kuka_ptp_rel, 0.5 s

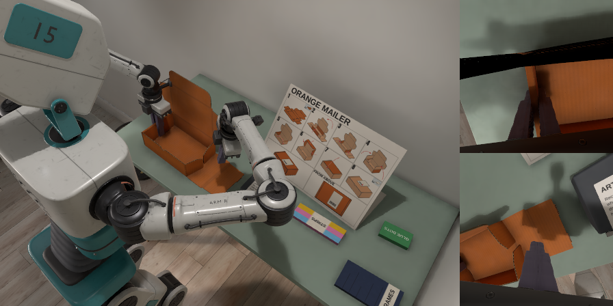R joints 91 46 -91 108 -83 76 -84, 443 -127 112, 2 25 -97, -57 -79 -22, 0. L joints 101 41 -118 104 94 -68 60, 442 201 22, -2 0 -100, 0 -100 0, 9. Torso joints 334. Base. Camera -126 -687 1062, 48 44 -76, 67 -74 -1

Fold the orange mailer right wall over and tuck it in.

R: PTP_REL {A1 -6.58, A2 7.69, A3 -0.99, A4 -1.14, A5 0.56, A6 -6.56, A7 -42.56}
L: PTP_REL {A1 0.74, A2 3.86, A3 -0.64, A4 0.59, A5 -0.16, A6 -0.38, A7 -3.27}
L: GRIP(0.0)
SET_torso({t1 -1.9})
